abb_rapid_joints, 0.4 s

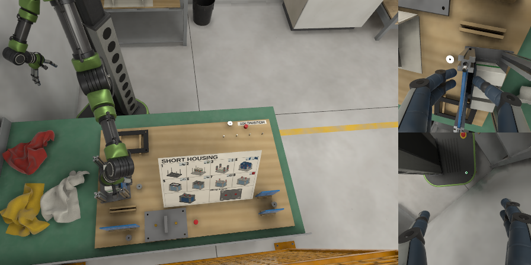R joints 1 -28 84 0 -96 -1, 128 -221 789, 0 0 -100, 100 0 0, 126, tips 0 -75 146, 12 74 147, -12 74 147. L joints 51 26 58 32 -92 80, 445 600 966, -11 7 -99, 65 -75 -12, 30, tips 0 24 145, 12 -23 146, -12 -23 147. Torso joints 843. Base. Camera 538 953 2075, -39 -15 -91, -49 87 7
T_ROB_R: MoveAbsJ [0.6,-28.1,83.7,-0.4,-95.5,-0.5], vmax, fine, tool0;
T_ROB_R: g_MoveTo 126.1;
T_ROB_R: Set_thumb [0.0,-74.9,145.6];
T_ROB_R: Set_index [11.5,73.7,146.7];
T_ROB_R: Set_middle [-11.5,73.7,146.7];
T_ROB_L: MoveAbsJ [50.6,26.5,58.3,32.1,-92.3,80.5], vmax, fine, tool0;
T_ROB_L: g_MoveTo 29.8;
T_ROB_L: Set_thumb [0.0,24.1,145.3];
T_ROB_L: Set_index [11.5,-22.6,146.5];
T_ROB_L: Set_middle [-11.5,-22.9,146.9];
Set_torso [843.0];
Set_base [0.0,0.0,0.0];

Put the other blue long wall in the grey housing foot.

T_ROB_R: MoveAbsJ [0.5,-28.1,83.7,-0.3,-95.5,-0.5], vmax, fine, tool0;
T_ROB_R: Set_index [11.5,73.6,146.8];
T_ROB_R: Set_middle [-11.5,73.6,146.8];
T_ROB_L: MoveAbsJ [51.1,26.5,71.0,34.6,-98.1,93.0], vmax, fine, tool0;
T_ROB_L: g_MoveTo 30.0;
T_ROB_L: Set_thumb [0.0,24.3,145.3];
T_ROB_L: Set_index [11.5,-23.2,146.5];
T_ROB_L: Set_middle [-11.5,-23.4,147.0];
Set_base [0.1,-0.1,0.0];
